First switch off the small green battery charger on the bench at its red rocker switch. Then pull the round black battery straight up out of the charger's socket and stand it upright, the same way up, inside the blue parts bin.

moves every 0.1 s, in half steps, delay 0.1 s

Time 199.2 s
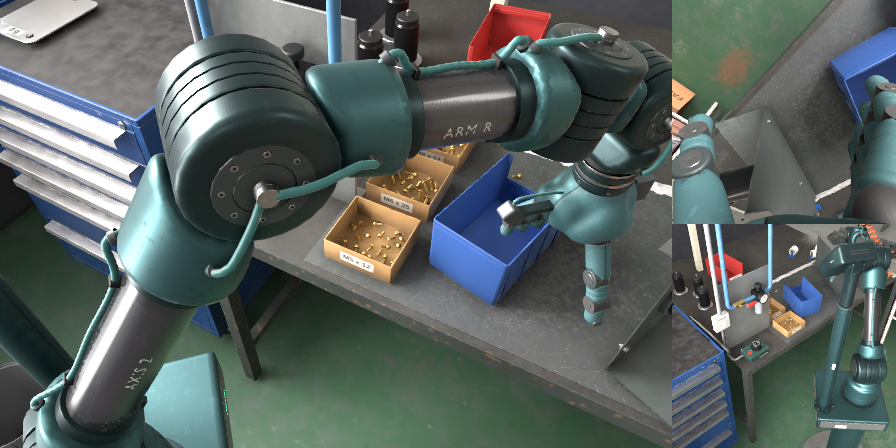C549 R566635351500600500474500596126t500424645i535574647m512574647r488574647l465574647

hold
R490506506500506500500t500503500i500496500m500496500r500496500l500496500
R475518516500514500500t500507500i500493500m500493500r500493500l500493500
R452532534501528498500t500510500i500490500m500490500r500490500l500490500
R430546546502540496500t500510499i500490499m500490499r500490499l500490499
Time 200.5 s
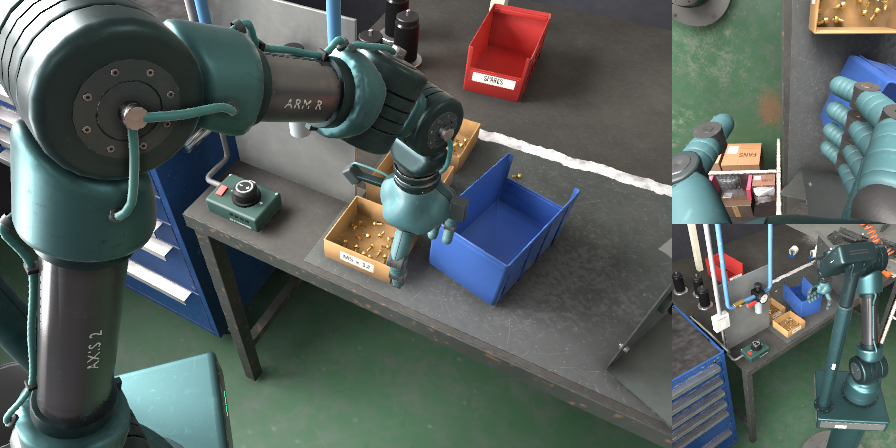C549 R519658377507600501556495582080t500446645i535545647m512545647r488545646l465545646

R378538562505560498500t500502500i500497500m500497500r500497500l500497500
R377536564505560498500t500510500i500494500m500494500r500494500l500494500
R378532566508560498500t500502500i500499500m500499500r500499500l500499500
R379532569508560498500t500504500i500501500m500501500r500501500l500501500
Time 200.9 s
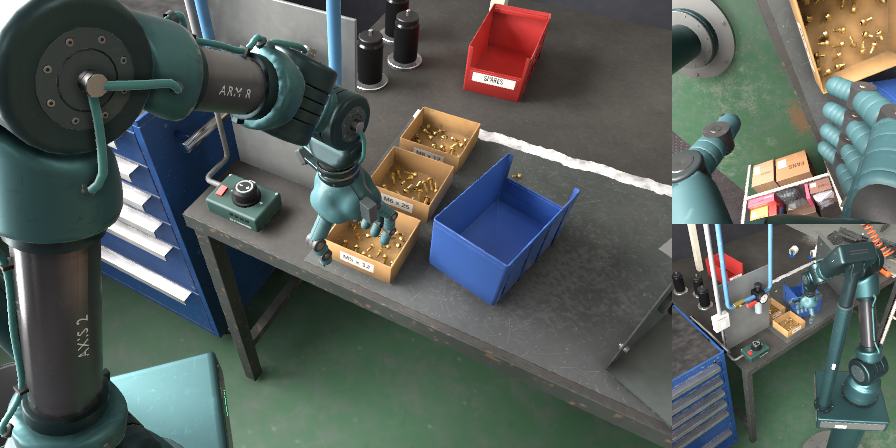C549 R495665389509600501584492554069t500453645i535541646m512541646r488541646l465541646

R381530570508560498500t500502500
R382532575507560499500
R386530582507562499500
R390528586508562498500
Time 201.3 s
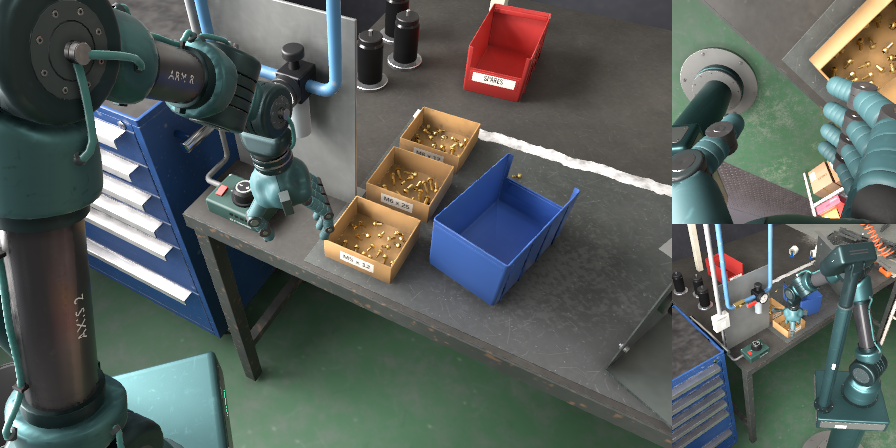C549 R472671403512599502598488516070t500454645i535543646m512543646r488543646l465543646

R398528593510560498500
R405528601510560498500
R423526609510558498500
R438524612510556498500
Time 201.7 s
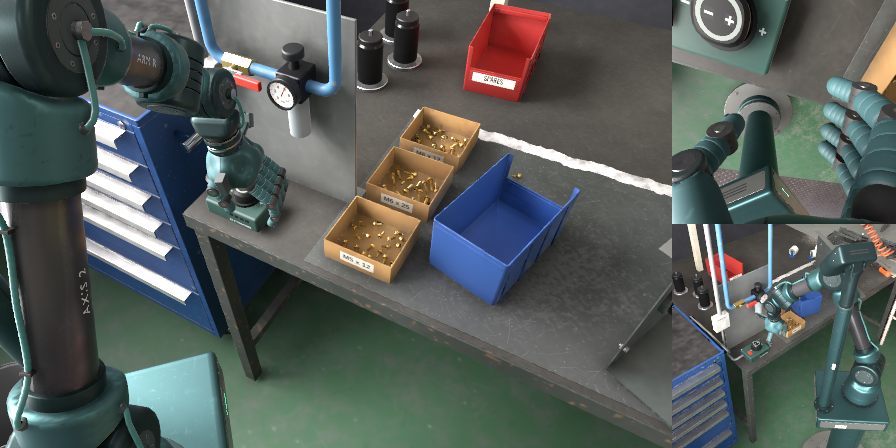C549 R455675420514599502597487480070t500454645i535543646m512543646r488543646l465543646

R460522599510546498500
R480516575507534499500
R492510548504520500500
R499504520
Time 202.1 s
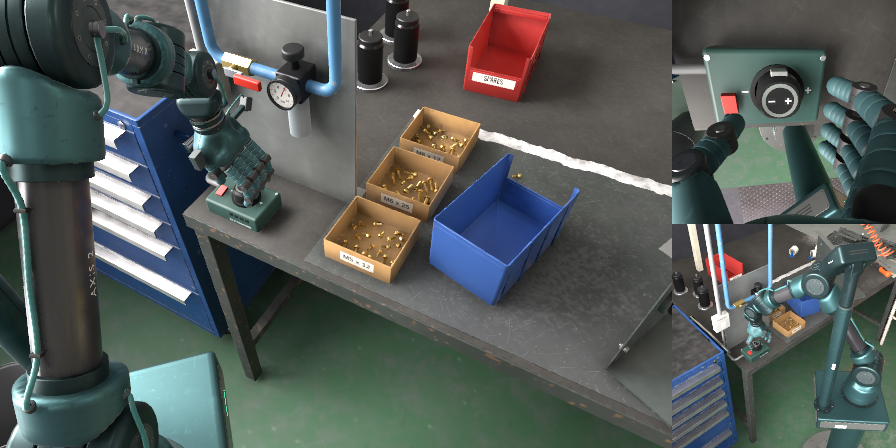C549 R447679438516599503587488452070t500454645i535543646m512543646r488543646l465543646

R500500504
hold
hold
R501514503500502500500
R503526504
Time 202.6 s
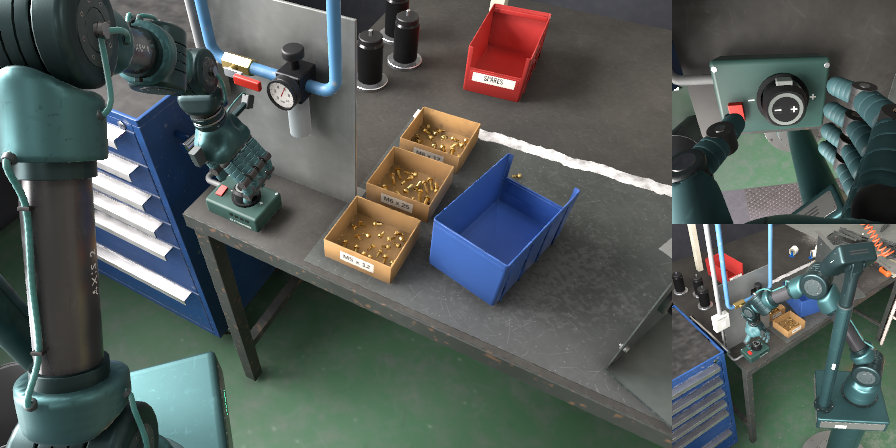C549 R447680439516599503586488451070t500454645i535543646m512543646r488543646l465543646

R503532504
R502526501
R500524500
R500522500
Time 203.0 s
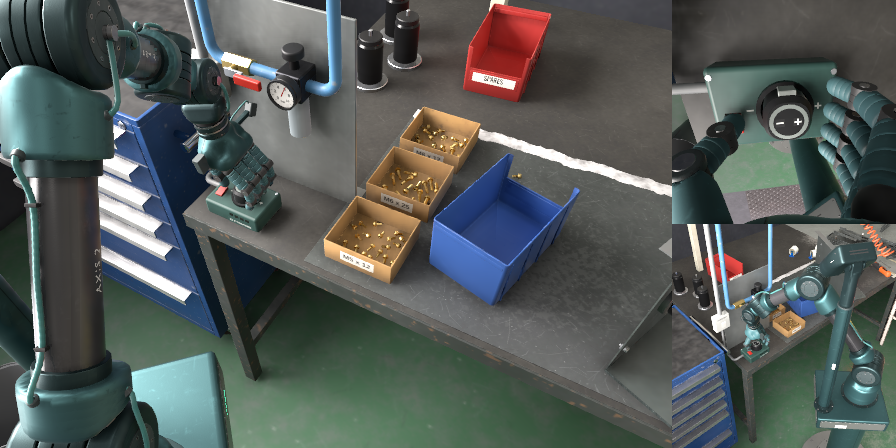C549 R447685439515599503586488450070t500455645i535543646m512543646r488543646l465543646

R499516497
hold
Rt500499500
R502514496497500496500
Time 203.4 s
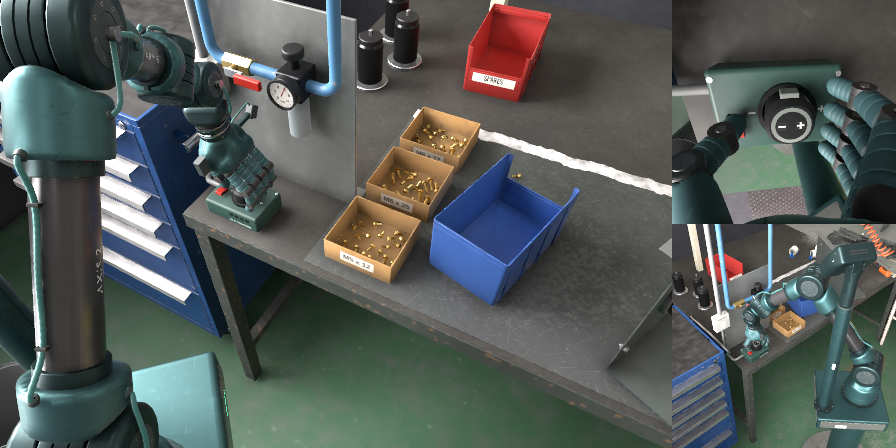C549 R447686440514599504586490450069t500456644i535543646m512543646r488543646l465543646

hold
hold
R499502497t500499501
R501494498t500502501i500498500m500498500r500498500l500498500
R501494498498500499500t500506500i500495500m500495500r500495500l500495500
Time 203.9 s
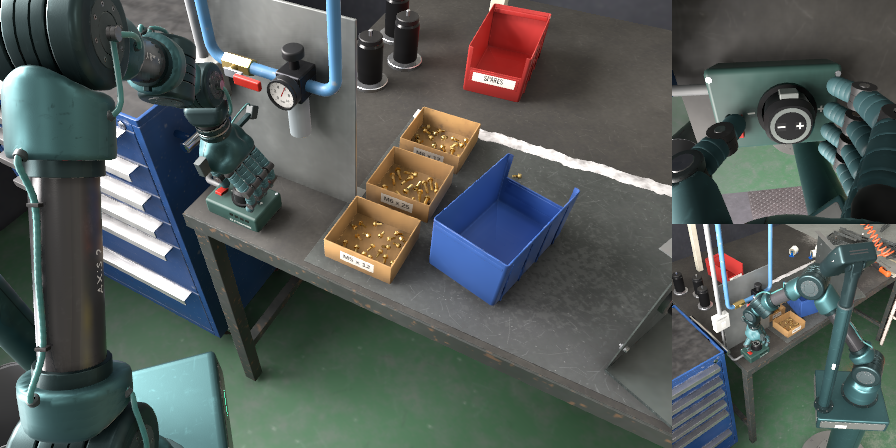C549 R447686439514599504586490450069t500455644i535543646m512543646r488543646l465543646

R504498500503500504500t500510500i500491500m500491500r500491500l500491500
R504504500505500507500t500512500i500489500m500489500r500489500l500489500
R504508500505498507500t500512500i500488500m500488500r500488500l500488500
Rt500512500i500489500m500489500r500489500l500489500
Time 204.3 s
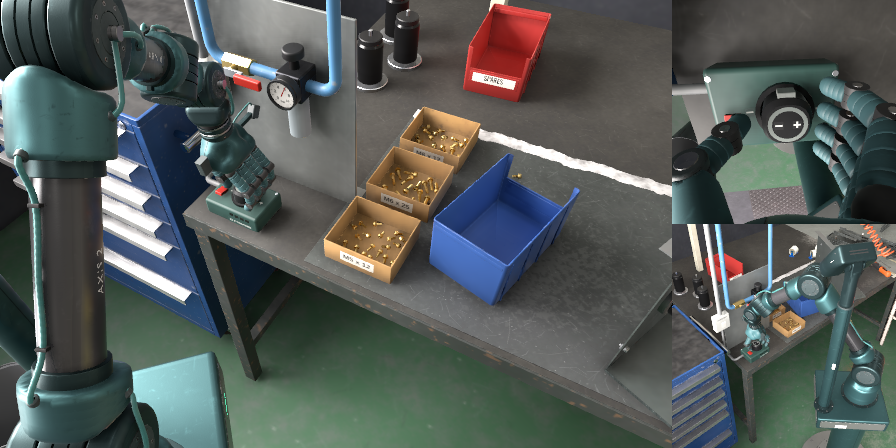C549 R448686439512599505586492450055t500461644i535535647m512535647r488535647l465535647

R502502501501500503500t500502500i500499500m500499500r500499500l500499500
Rt500504499i500501500m500500499r500501500l500501500
Rt500508497i500500499m500499499r500499499l500500499
Rt500511497i500498499m500497499r500497499l500498499
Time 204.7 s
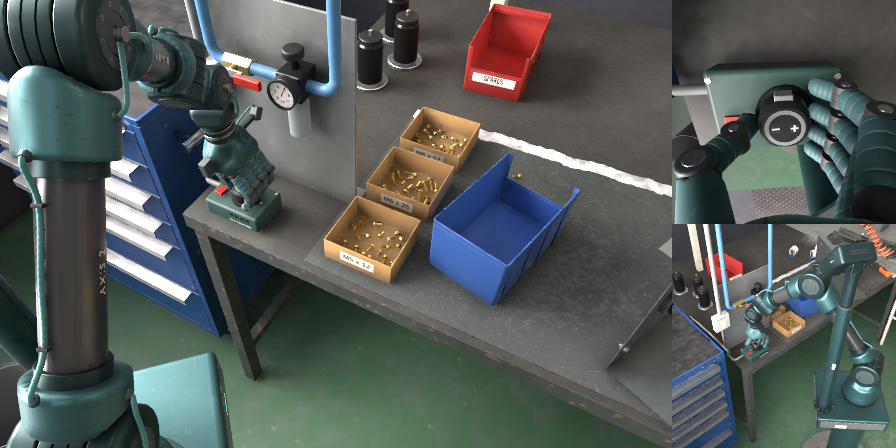C549 R448686439510599506587495450042t500469644i535529647m512529646r488529647l465529647

hold
Rt500510498i500495500m500493499r500494499l500495500
Rm500492499r500493499
Rm500491499r500492499
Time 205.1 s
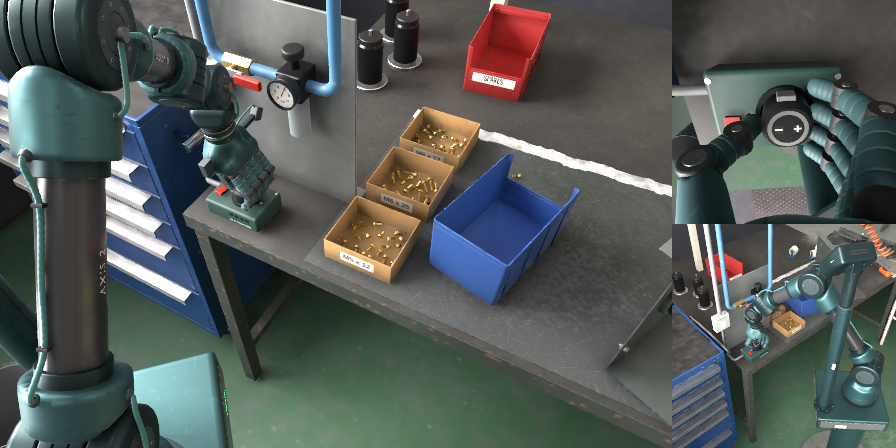C549 R448686439510599506587495450039t500472643i535525646m512530646r488529646l465525646

Rt500510498i500497500m500491499l500497500
Rr500492499
Rt500511498
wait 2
R500492500
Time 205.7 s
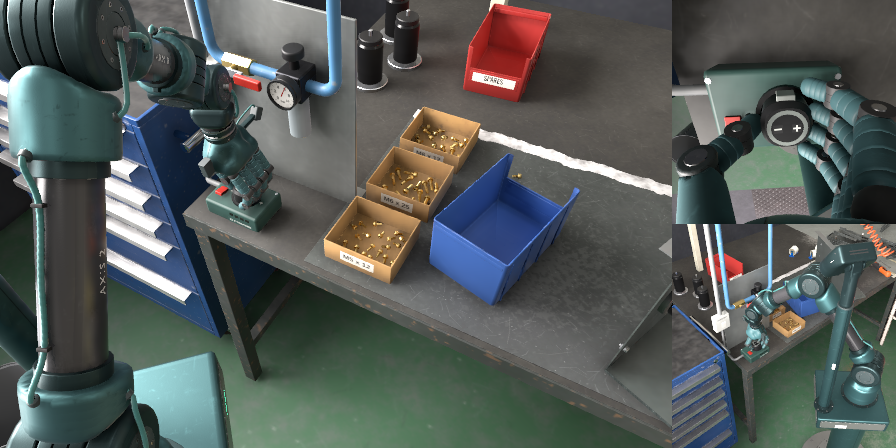C549 R448686440510599506587495450038t500472644i535522646m512529647r488528647l465522646

R500484500
R500474500
R500468500
R500462500
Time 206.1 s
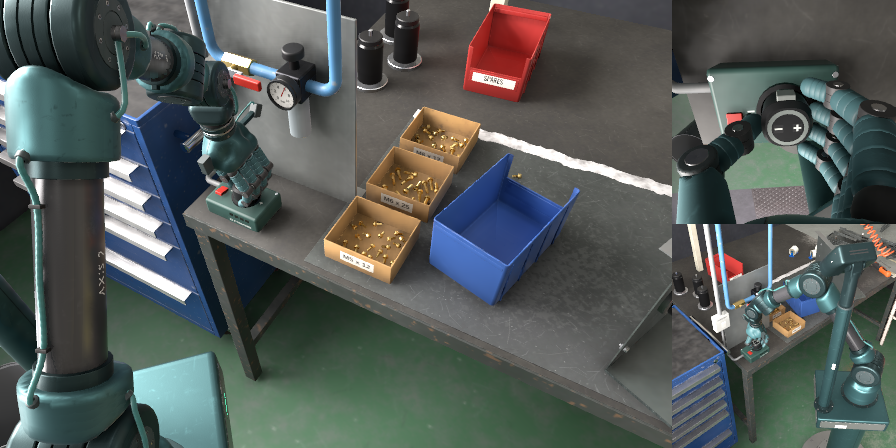C549 R448684439510599506587495450038t500472644i535522646m512529647r488529647l465522646

R500466500m500490498
R500478500
R500490500
hold
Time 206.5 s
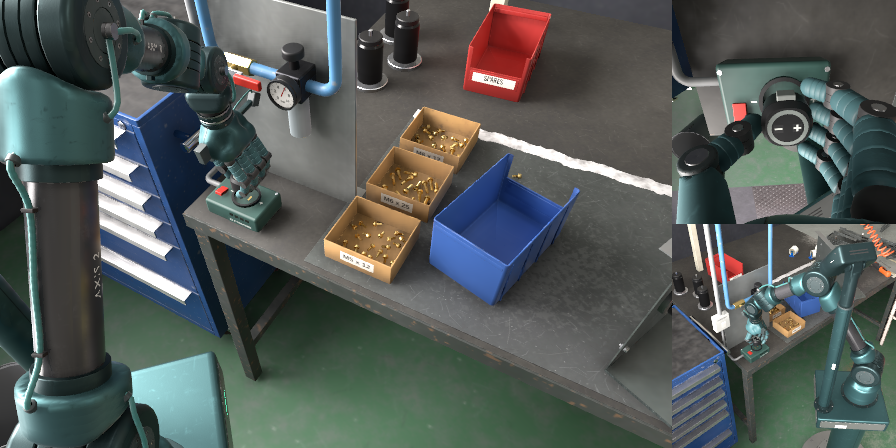C549 R448678440510599506587495450038t500472644i535522646m512529647r488529647l465522646

hold
R493498480500494500500
R482496457498488499500
R477490424498482499500
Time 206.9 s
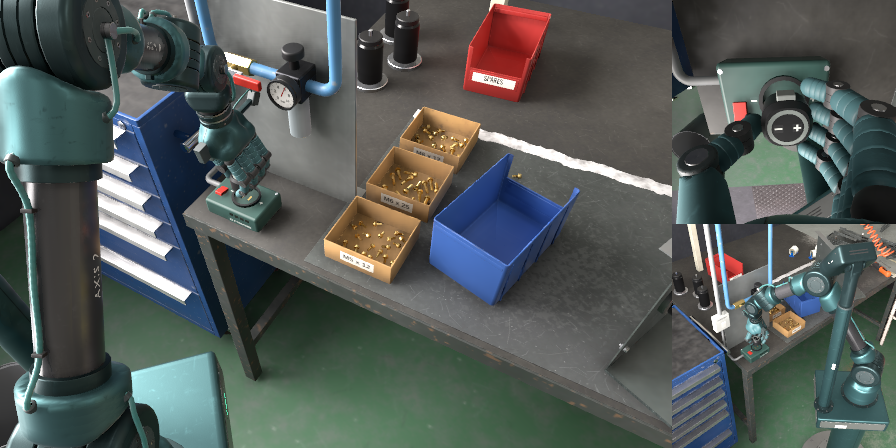C549 R447677437509599506588495452038t500472644i535522646m512529647r488529647l465522646

R480486403498478499500
R500480386497472501500
R522476387496470500500
R554470395496470500500
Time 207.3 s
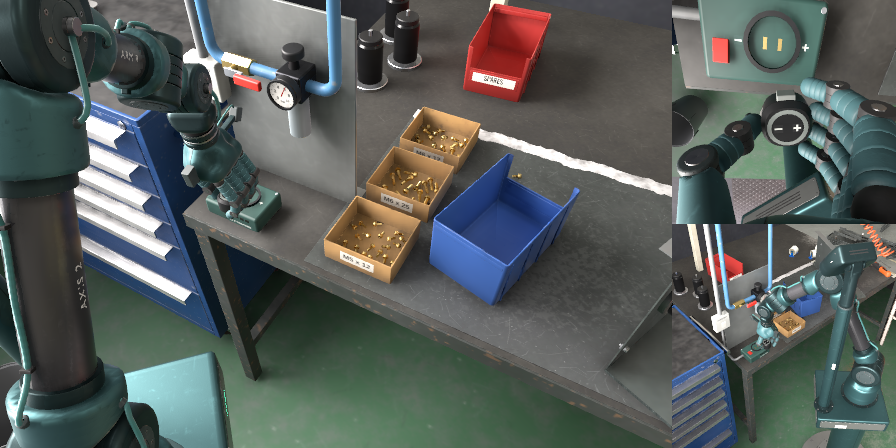C549 R445675421509599507593494464038t500472644i535522646m512529647r488529647l465522646

R574468413496472500500
R597466429497472501500
R606468446498472499500
R615472459496472498500
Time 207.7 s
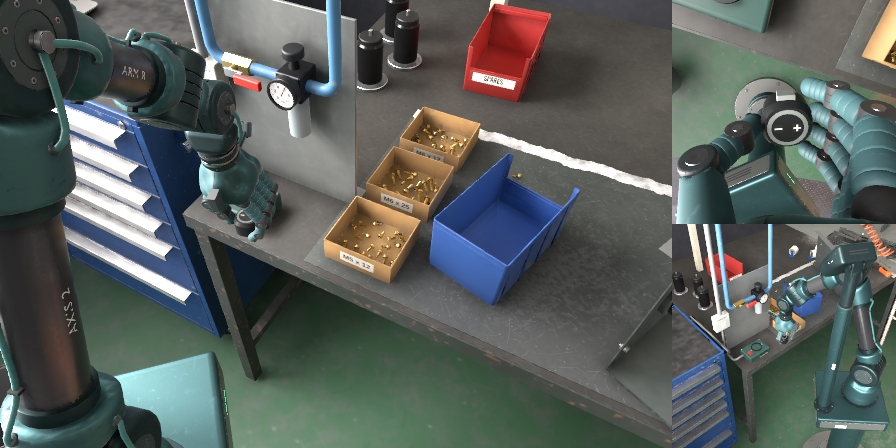C549 R458669403508599507598493484038t500472644i535522646m512529647r488529647l465522646

R621474470496470498500
R621476481496470500500
R623476487498470499500
R624480494496472498500
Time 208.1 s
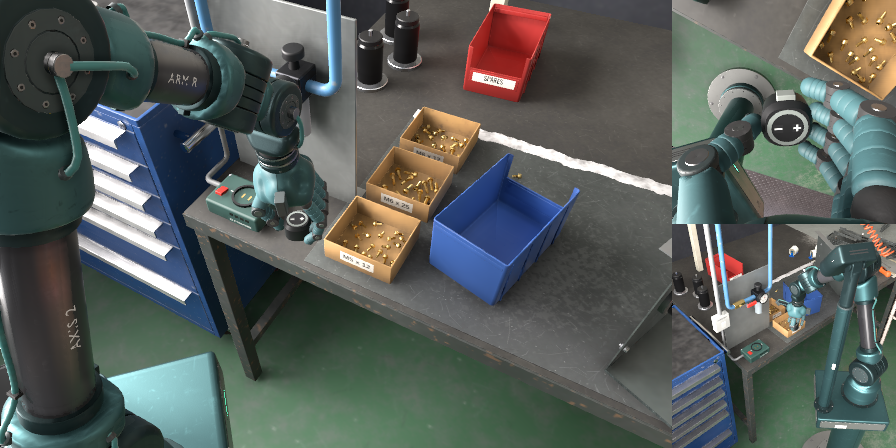C549 R484664397506600506600493506038t500472644i535522646m512529647r488528647l465522646

R626480497498472499500
R622486506498470499500
R622486509498470499500
R624488514497470496500
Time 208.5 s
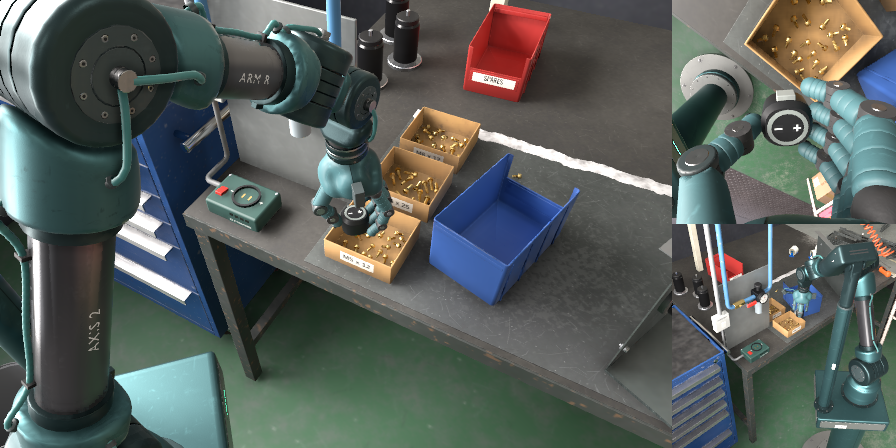C549 R508660397505600506596493526038t500472644i535522646m512529647r488528647l465522646

R625490517498472499500
R623492521498472499500
R622496522498472499500
R622498527499470497500
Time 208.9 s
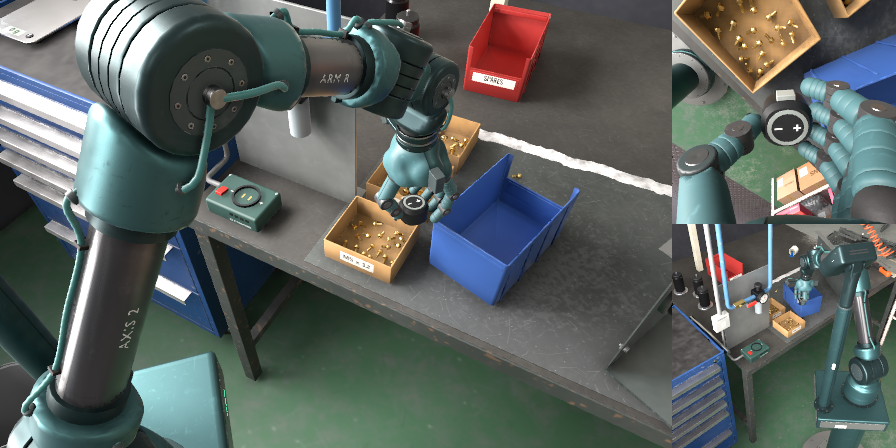C549 R532659401504600506590494544038t500472644i535522646m512529647r488528647l465522646

R622500531499470497500
R618502534501472498500
R610504536500474500500
R591504529500478500500
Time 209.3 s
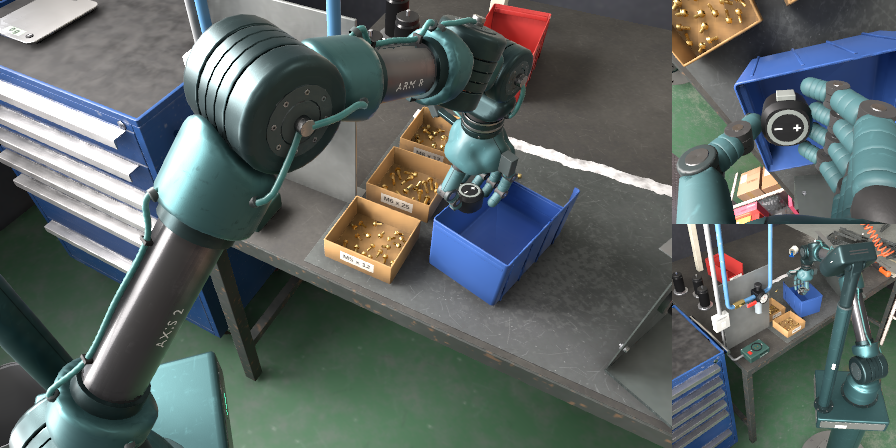C549 R556659407504600506579494561038t500472644i535522646m512529647r488528647l465522646

R562504524499484497500
R535502512
hold
R502498501500500500500
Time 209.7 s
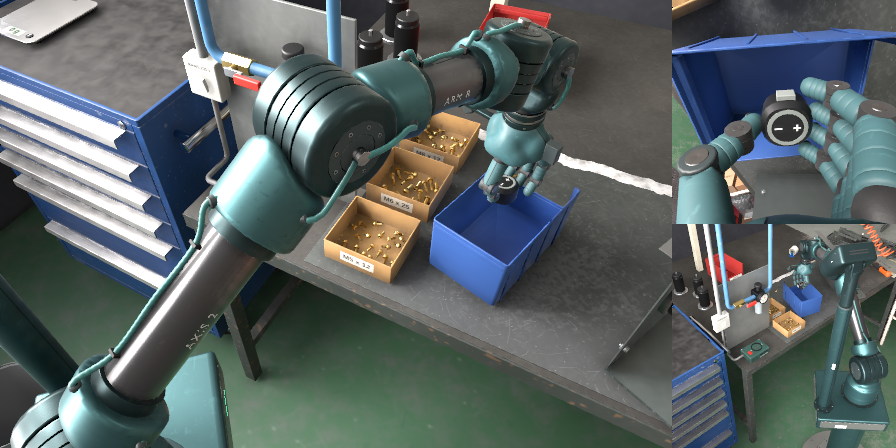C549 R567660411503600506573494568038t500472644i535522646m512529647r488528647l465522646

R500498500
hold
hold
R500516500502500501500
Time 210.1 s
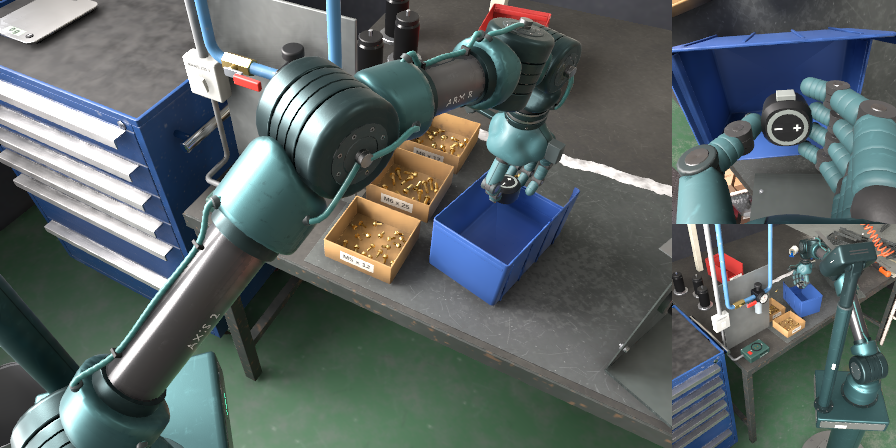C549 R567660411503600506573494568038t500472644i535522646m512529647r488528647l465522646

R502534501
R502562501504500502500
R502576501504500502500
R503592499505500503500
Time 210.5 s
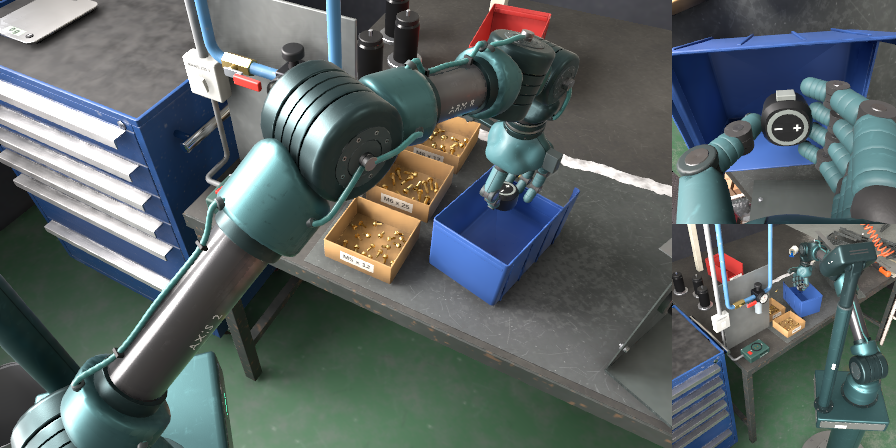C549 R567666411503600507573493568038t500472644i535522646m512529647r488528647l465522646

R504592500
R504590500504500502500
R504580500504500502500
R503562499504500502500
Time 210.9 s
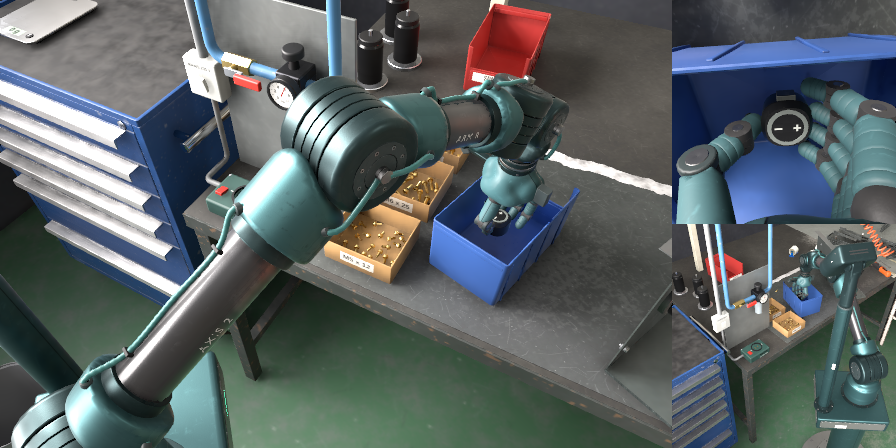C549 R568684411501600509573493568038t500472644i535522646m512529647r488528647l465522646

R501542498504500502500
R500530500
R500520500
R500512500
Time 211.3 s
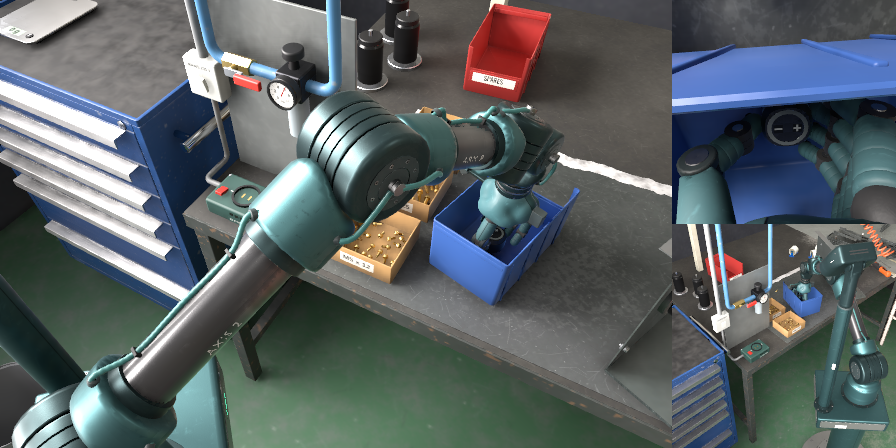C549 R568694411500599511573493568038t500472644i535522646m512529647r488528647l465522646

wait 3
Rt500505499m500495499r500496499
R500502500t500501500m500499500r500499500
Rt500499500i500501500m500501500r500501500l500501500
Rt500499500
Rt500499500i500502500m500501500r500501500l500502500
R500498500t500499500i500502500m500501500r500501500l500502500
R500482500t500495500i500506500m500505500r500505500l500506500
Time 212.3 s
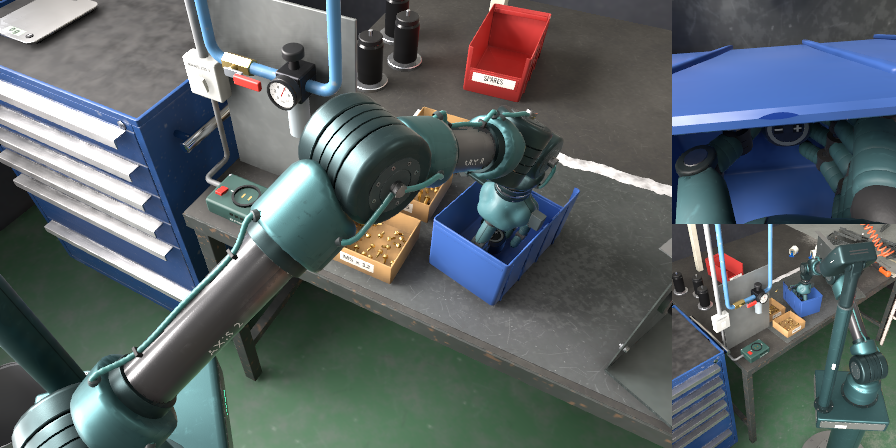C549 R568695411500599511573493568042t500471644i535523646m512531647r488530647l465523646

R500460500498500499500t500490500i500512501m500508500r500508500l500512501
R500430500496500498500t500490500i500512501l500512501
R499406502495500497500t500493500m500504499r500504499
R499390502495500497500m500500499r500501500
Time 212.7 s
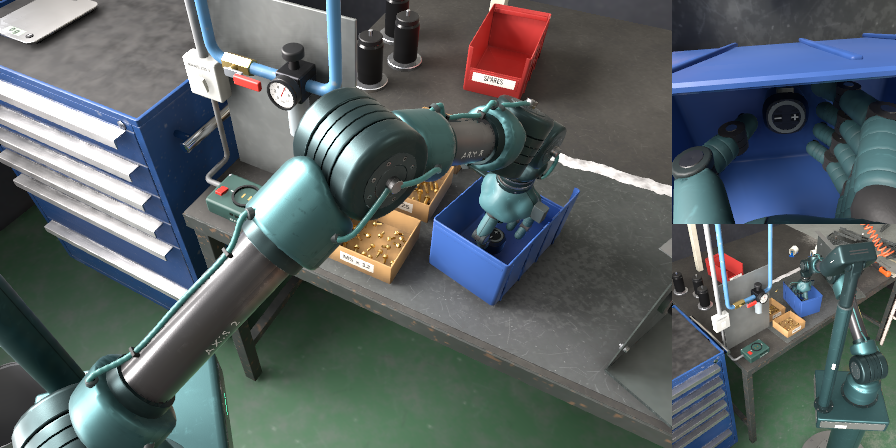C549 R568686411501600510573493568056t500463644i535534647m512538647r488537647l465534647

R498388499496500495500i500502500m500499500l500502500
R490388493496500495500
R479392484496500498500
R461406472
